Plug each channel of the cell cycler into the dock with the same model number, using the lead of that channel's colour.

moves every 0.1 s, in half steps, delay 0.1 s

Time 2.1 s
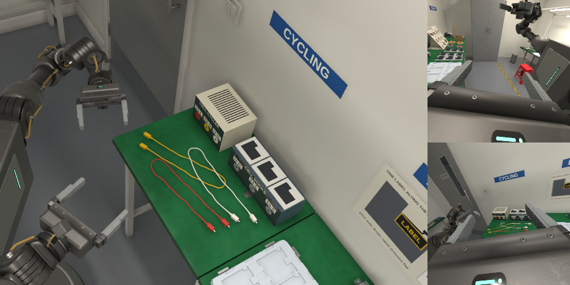C553 R478733387556507583582504444110e450752274 L466773466520507402402506480110e412813563

L553504497504494502460
L575512496506492505460
L585520493508490505500
L589528493508488505460e527422513
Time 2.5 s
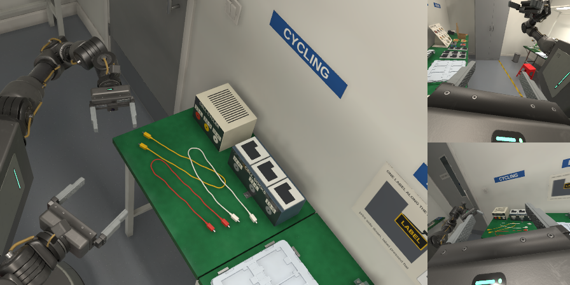C553 R478733387556507583582504444110e450752274 L476775465523510403403505477089e414805565

L585532497508486505460e540460500
L583536498508486505467
L589544497507486507500
L599554494509486507500
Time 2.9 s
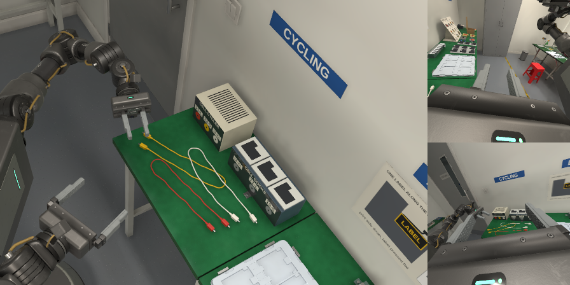C553 R478733387556507583582504444110e450752274 L493781464531516406405503469034e422797565

L603560493509486507500
L603562493511484507500
L601564494511484507500
L601564494511484507500
